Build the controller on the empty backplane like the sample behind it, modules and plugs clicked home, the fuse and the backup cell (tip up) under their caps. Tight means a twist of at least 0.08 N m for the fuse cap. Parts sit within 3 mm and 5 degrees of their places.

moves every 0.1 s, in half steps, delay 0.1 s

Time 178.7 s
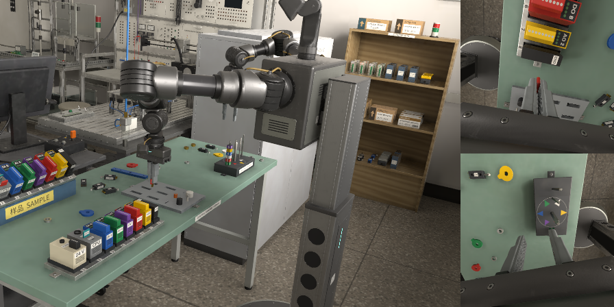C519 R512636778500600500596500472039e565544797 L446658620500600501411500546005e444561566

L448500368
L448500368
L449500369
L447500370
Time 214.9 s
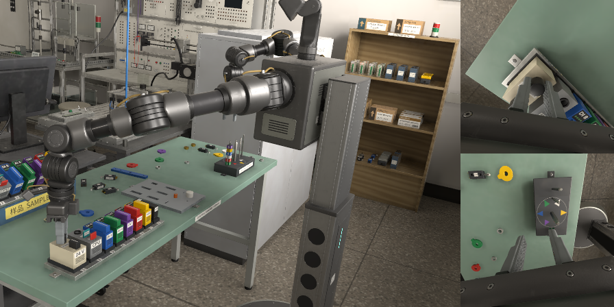C519 R512636779500600500596500472039e565543797 L398674540500600500493500600022e453579548

L500500500500604500500
L500500500501606502500
L500500500501606502500e498478496
L500500500500600500505
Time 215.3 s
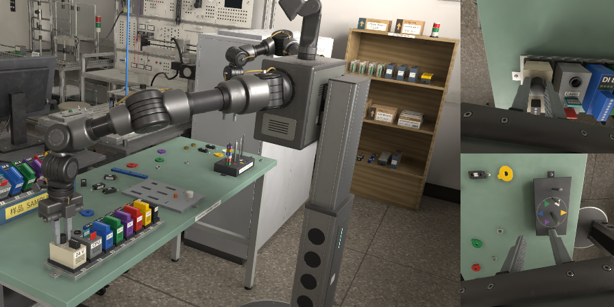C519 R512636779500600500596500472039e565543797 L398674540500600500560500580022e453577548

L500498500500566500500
hold
hold
hold
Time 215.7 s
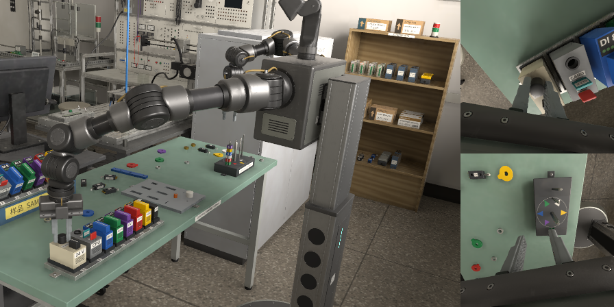C519 R512636779500600500596500472039e565543797 L398674541500600500594500535022e453574548

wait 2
L500500500500502500510
L500500500500502500507
hold
L500496500
L501476502
L505454511
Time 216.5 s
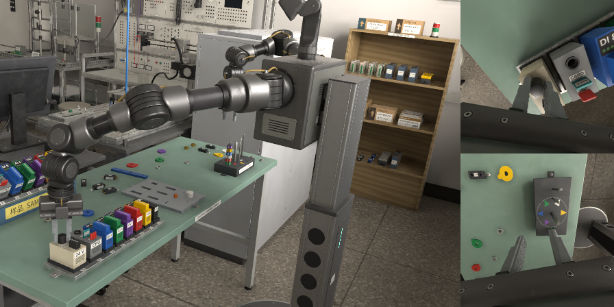C519 R512636779500600500596500472039e565543797 L398674541500600500594500535022e453574548

L522440545
L545450583500500500510
L557472608
L558490617500502500500
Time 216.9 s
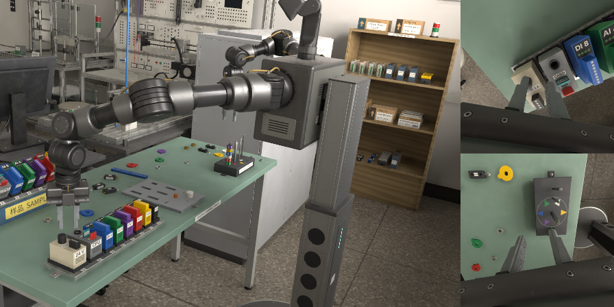C519 R512636778500600500596500472039e565543797 L402665549500600500594500535029e457568542

L560500622
L564500625
L566500626
L566500626501502497500e471496539
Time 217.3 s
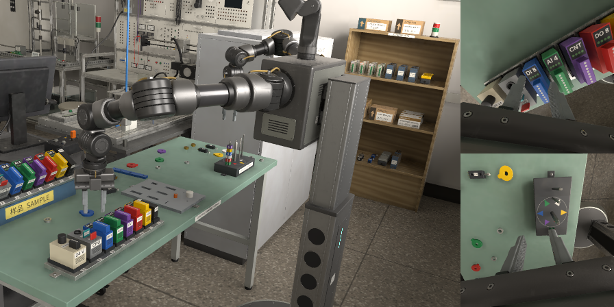C519 R512636778500600500596500472039e565543797 L414664572499600500594501534039e458567540

L566500624e463496549
L563500623e457498561
L563502623e457504571
L562500621500502500500e456502583
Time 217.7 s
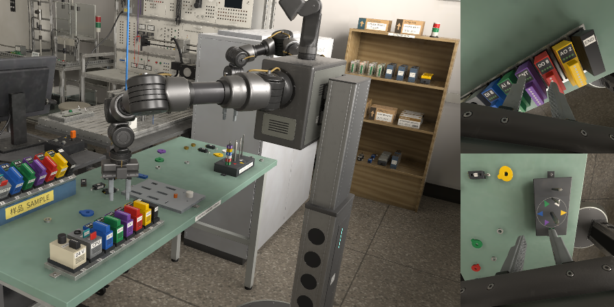C519 R512636779500600500596500472039e565544797 L427663597500600500594500533039e452566549

L565500622
L563500623
L563500623
L563500623502502499500
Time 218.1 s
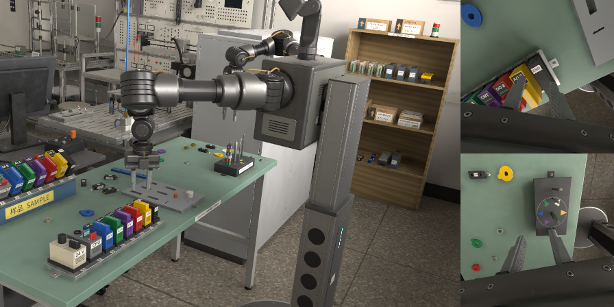C519 R512636778500600500596500472039e565544797 L438663619499600500595501532039e443567568

L562500621e477502626
L562502621
L562508621
L560518616499502498500
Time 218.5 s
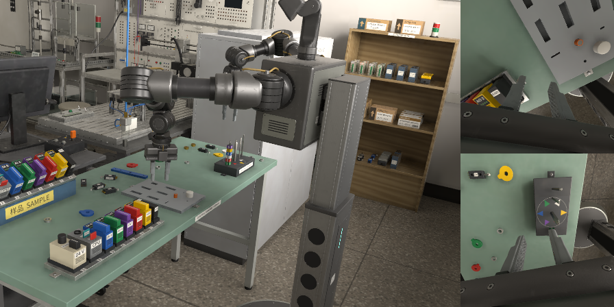C519 R512636778500600500596500472039e565544797 L451664643500600500595500532039e438569594

L548534595
L539552573
L522564540
L509562516
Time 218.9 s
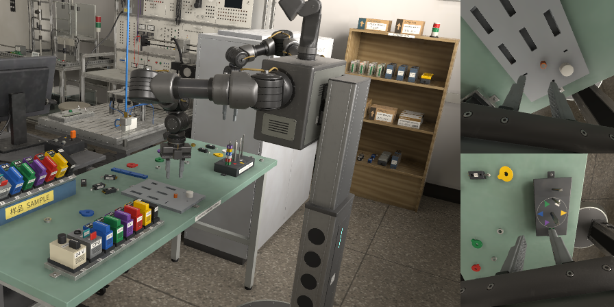C519 R512636779500600500596500472039e565544797 L462669665500600499595500531039e440575617

L501540502
hold
hold
hold
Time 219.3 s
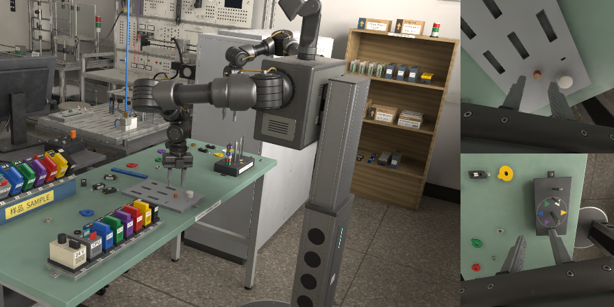C519 R512636778500600500596500472039e565544797 L464679669500600500595500531039e442582620

hold
hold
L501498497
L501498497
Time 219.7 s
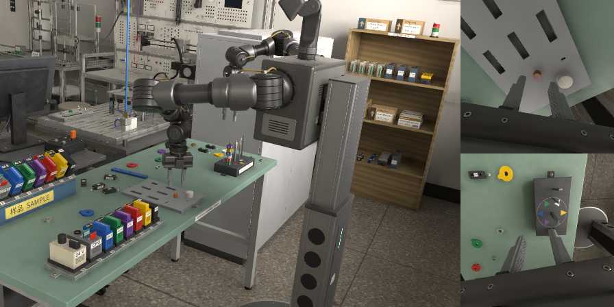C519 R512636779500600500596500472039e565544797 L464679669500600500595500531039e442582620

hold
L500500500
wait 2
L500520500
L500540500501500502490
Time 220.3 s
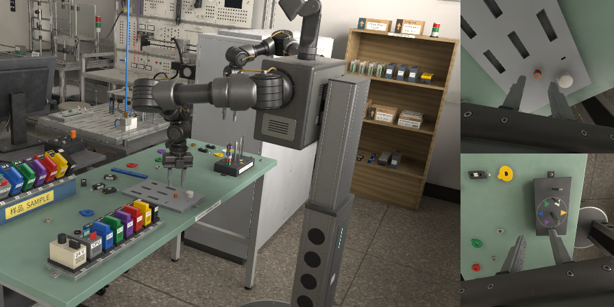C519 R512636779500600500596500472039e565544797 L464679668500600500595500531039e442582619

L500550500
L498544501
L498528501
hold
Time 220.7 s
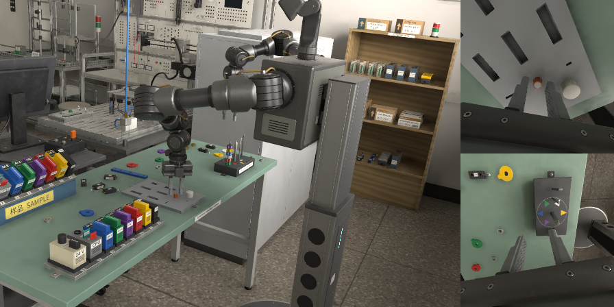C519 R512636779500600500596500472039e565544797 L464688669500600500595500531029e443588620

L502500499
L502498499500500500479
hold
hold
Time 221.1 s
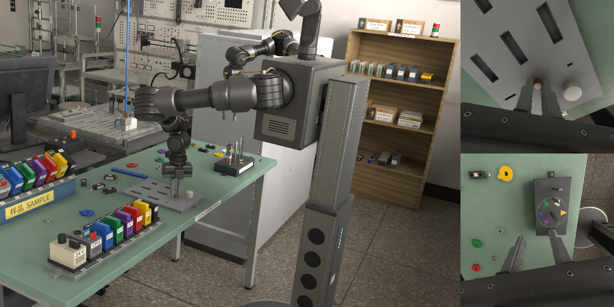C519 R512636779500600500596500472039e565544797 L464688668500600500595500531013e443589620

hold
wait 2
L500476500
L500448500e491458500
L500418500
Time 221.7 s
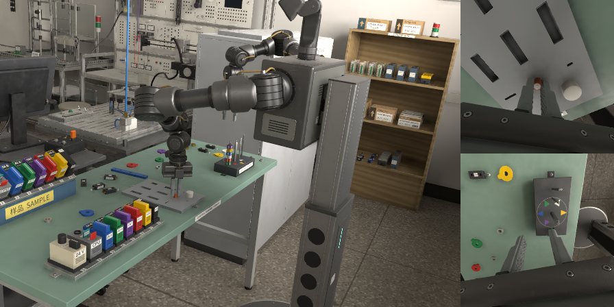C519 R512636779500600500596500472039e565544797 L464687668500600500595500531013e443588620

L498400496
L491396480
L477404458e484406454
L459430422e486418419
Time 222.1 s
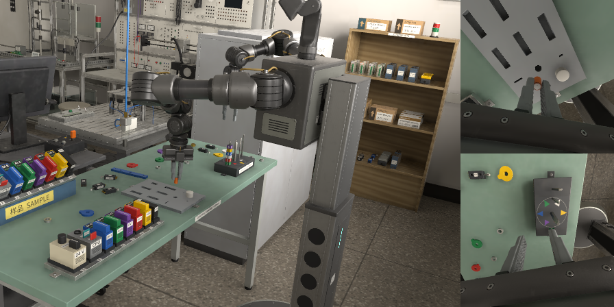C519 R512636779500600500596500472039e565543797 L464671668499600500595501531013e440574617

L445456395e489442385
L440482378
L434494374
L435500373
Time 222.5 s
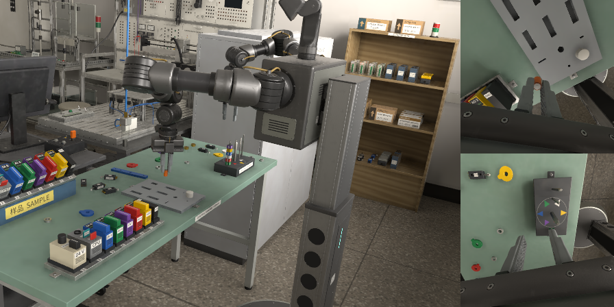C519 R512636779500600500596500472039e565543797 L455658652499600500595500531013e438562597

L435498378
L435500378
L435500378
L436500375
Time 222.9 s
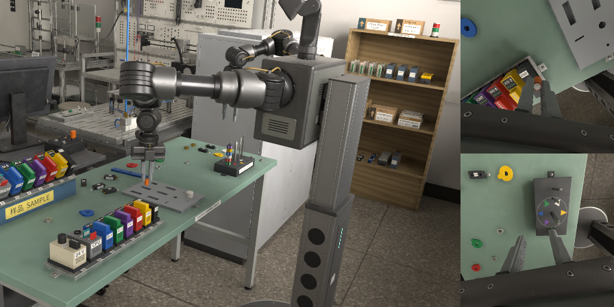C519 R512636779500600500596500472039e565543797 L442658627500600500595500531013e442562569

L436500375
L437500377
L436500375
L435500378
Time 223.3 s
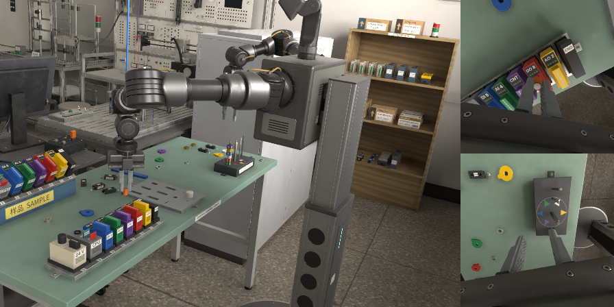C519 R512636778500600500596500472039e565543797 L427658599500600501595500531013e452563549

L435500378
L435500378e523498472
L439504381e513500485
L442508392e503502497
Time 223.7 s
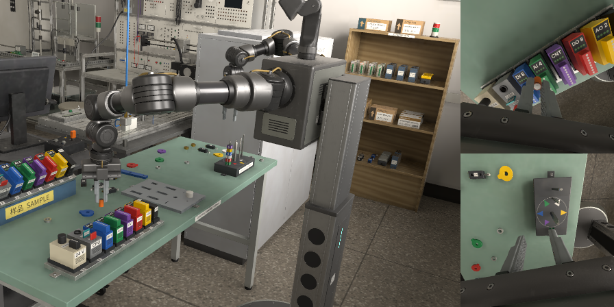C519 R512636778500600500596500472039e565543797 L414658574500600501595500531013e458564540

L452518410
L469536446
L488550479
L498538501
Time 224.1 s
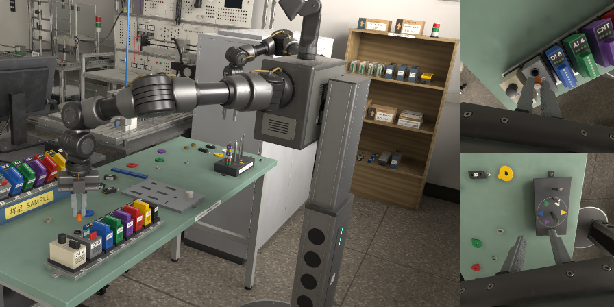C519 R512636778500600500596500472039e565543797 L405662555500600501595500531013e458566540

hold
hold
hold
hold
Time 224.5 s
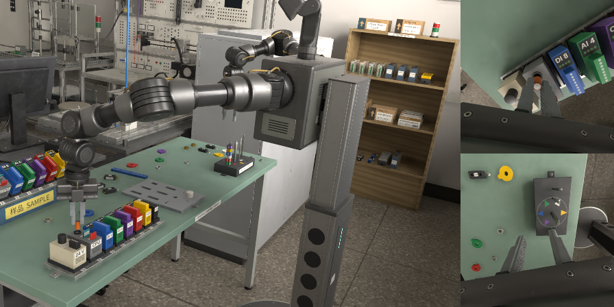C519 R512636779500600500596500472039e565543797 L404667555500600500595500531013e457568542

L500500500
L500502500
L500506500
L499512498
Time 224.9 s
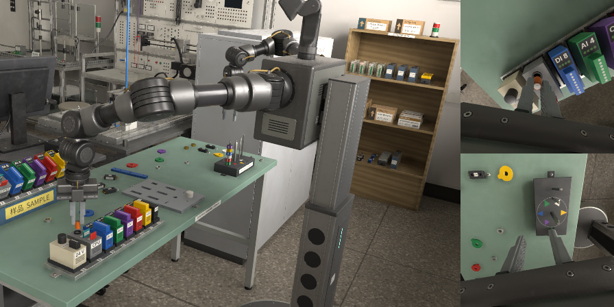C519 R512636778500600500596500472039e565543797 L404667555500600500595500531013e457568542

L499516498
L498516501
L500510500
hold
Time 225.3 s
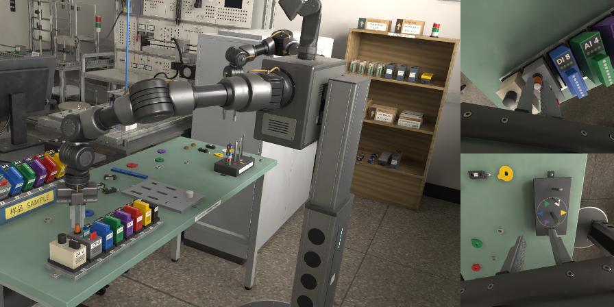C519 R512636778500600500596500472039e565543797 L404669555500600500595500531013e456569543

hold
hold
L500506500
L500512500
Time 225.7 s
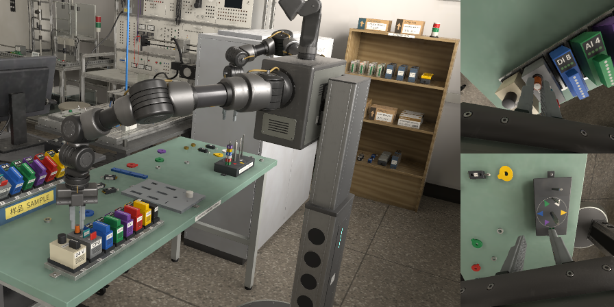C519 R512636778500600500596500472039e565543797 L404670555500600500595500531013e456569543

L500516500
L500514500
L500508500
L500502500
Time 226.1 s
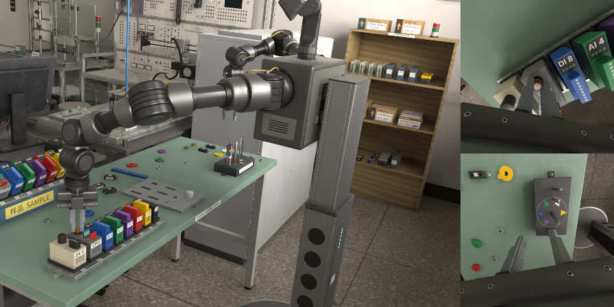C519 R512636779500600500596500472039e565543797 L404673555500600500595500531013e455570544

hold
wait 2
L500502500500500500510
L500500500
hold
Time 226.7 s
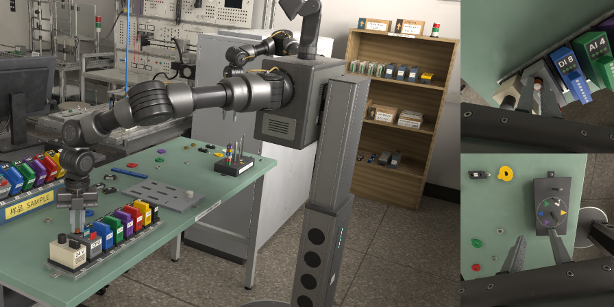C519 R512636779500600500596500472039e565543797 L404673555499600500595500531013e455571544

hold
hold
hold
L502494499
L503474503
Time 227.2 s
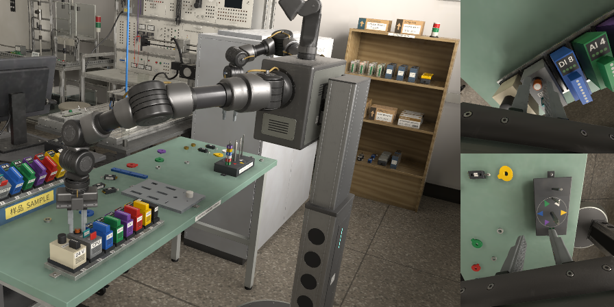C519 R512636778500600500596500472039e565543797 L404673555500600500595500531023e455571544

L507454512500500500530
L528452549499498498500
L552464584499496498500
L568478610500494500500
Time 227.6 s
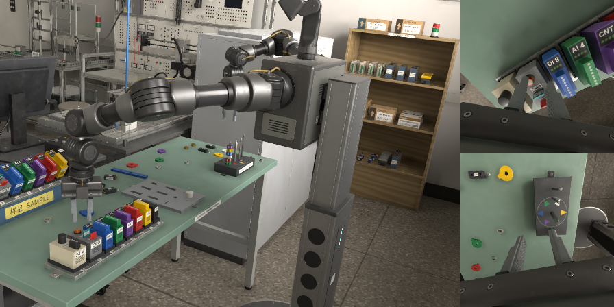C519 R512636778500600500596500472039e565543797 L408665561500600500595500532037e457567541

L573490621500492500500e495490509
L574498623502492499500e483492525
L575500626502492499500e473498538
L576500624501492497500e463500549
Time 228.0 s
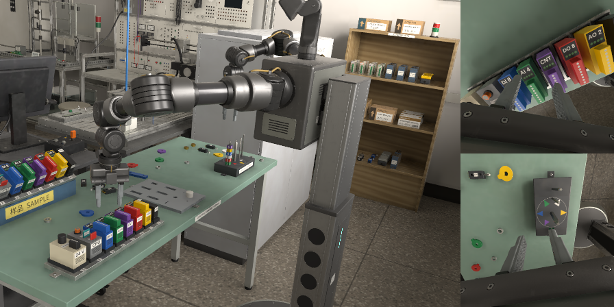C519 R512636778500600500596500472039e565543797 L420663582499600500593501536053e456565542

L576500624499492498500e458504569
L576500624500492500500e452502580
L576500624502492499500e453502591
L576500622501492497500
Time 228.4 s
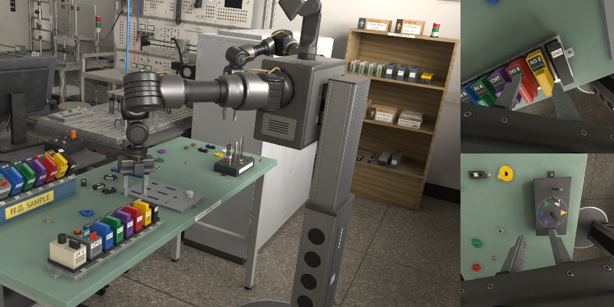C519 R512636778500600500596500472039e565543797 L438663610499600500591501542053e448566555

L574500623501492497500
L576500624500492500500
L576500624500492500500e472508644
L576500622500492500500e482506648
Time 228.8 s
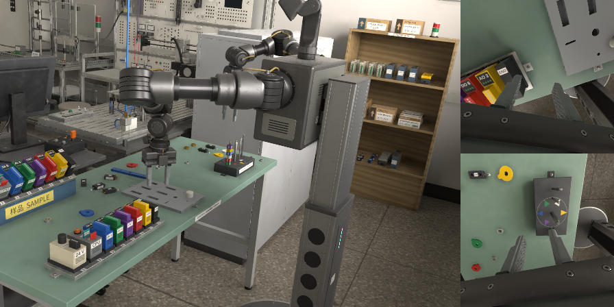C519 R512636778500600500596500472039e565543797 L453663634500600500589501547053e440567579

L574500623502492499500e496510648
L574506623502492499500e507512650
L572514619502492499500e520522644
Re501502502 L562530602500494500500e526534624
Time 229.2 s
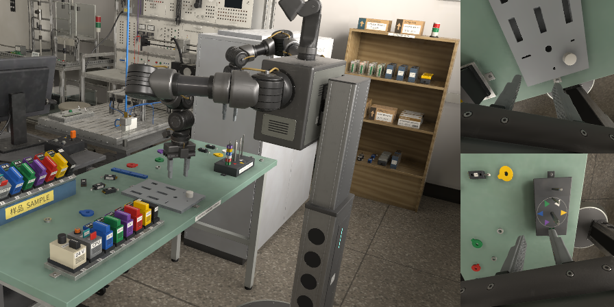C519 R512636779500600500596500472039e565544797 L468664659500600500586500551053e439569609

L551546580500494500500e530546598
L531564545e524556559
L512560521e515550524
L502544504e506534504
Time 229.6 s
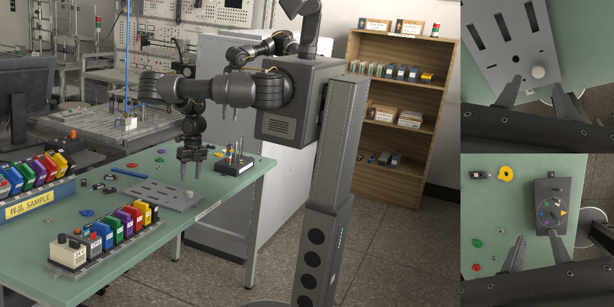C519 R512636779500600500596500472039e565544797 L477674673500600499584501554053e444577630

Le502512499
hold
hold
hold
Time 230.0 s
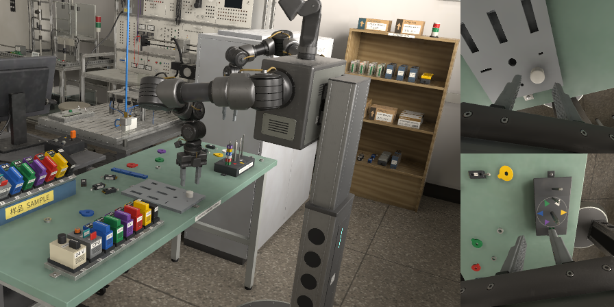C519 R512636778500600500596500472039e565544797 L477678674500600500584500554053e445582631

L501524497
L501546497500500500490
L503556497
L500548500
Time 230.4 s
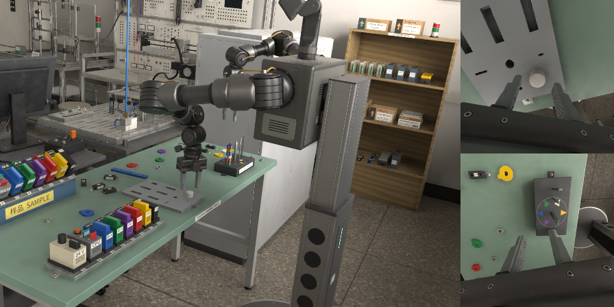C519 R512636778500600500596500472039e565544797 L477684673500600500584500554044e446585630

L500530500
hold
hold
L500498500502500499477
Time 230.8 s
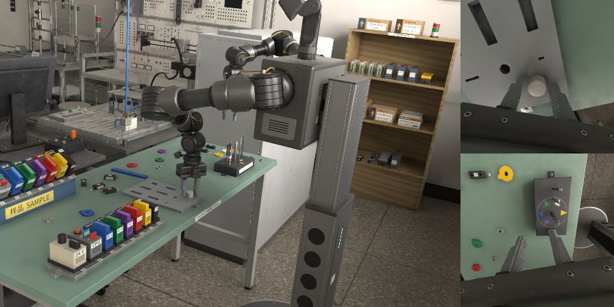C519 R512636779500600500596500472039e565544797 L478689673500600500584500554043e447590630

hold
L500500500500500500500
hold
hold
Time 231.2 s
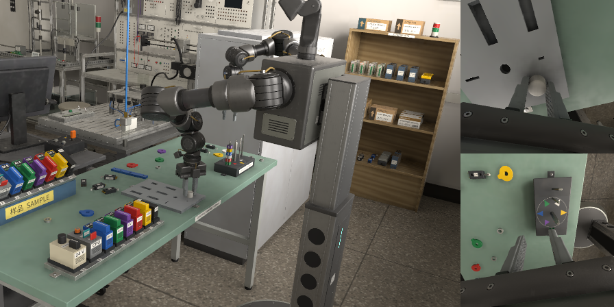C519 R512636779500600500596500472039e565544797 L477689673500600500584500554028e447590630

hold
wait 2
L500476500
L500446500
L500414500
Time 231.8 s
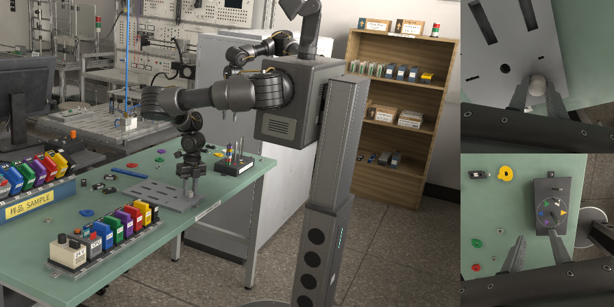C519 R512636779500600500596500472039e565544797 L478689673500600500584500554028e446589630

L498398495e486422498
L483400471e477400473
L463414440e474400441
L444442407e472428397
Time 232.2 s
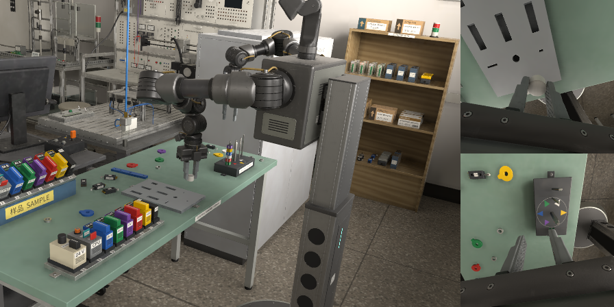C519 R512636779500600500596500472039e565544797 L476669672500600500584500554028e443574628

L431466388e474460367
L426490377e484484350
L425498376e495490345
L426502377e508502344
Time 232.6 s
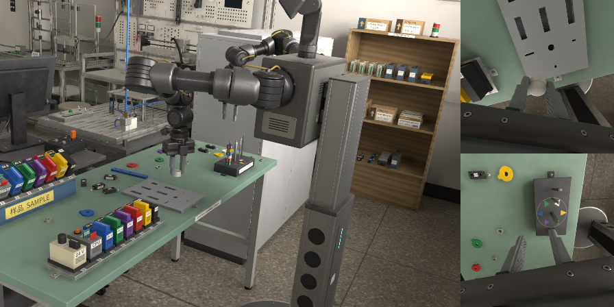C519 R512636779500600500596500472039e565543797 L466660654500600500584500554028e438563604

L425496380
L426502377
L427502379
L424500378
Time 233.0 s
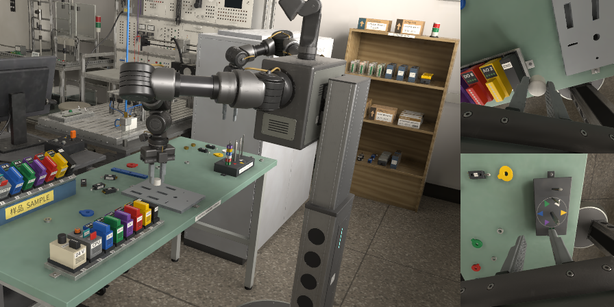C519 R512636779500600500596500472039e565544797 L448661627500600500584500554028e441564573

L424500378
L427500379e546496412
L427500379e544496426
L425498380e540498437
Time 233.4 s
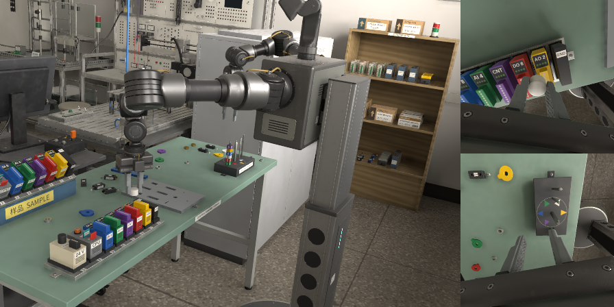C519 R512636778500600500596500472039e565544797 L433661602501600500584499554028e451564551

L427500379e534502452
L425500380
L426502382
L430504386
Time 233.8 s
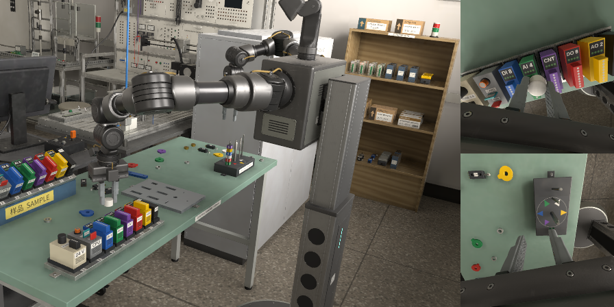C519 R512636778500600500596500472039e565544797 L420661581501600501584499554028e458564541

L438510398
L454524426
L471536458
L486528484
